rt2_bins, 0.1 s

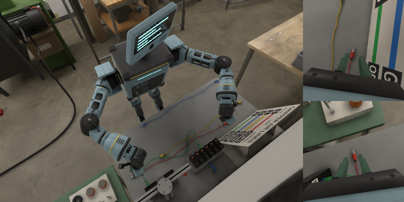R 576 -357 63, 2 -35 -94, -100 -3 -1, 32. L 572 345 64, -1 34 -94, 100 0 -1, 32. Base. Camera 881 -268 1119, -55 19 -81, 45 89 -10

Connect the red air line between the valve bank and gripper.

0 128 129 118 128 128 126 180 127 128 117 128 128 125 182 128 128 128
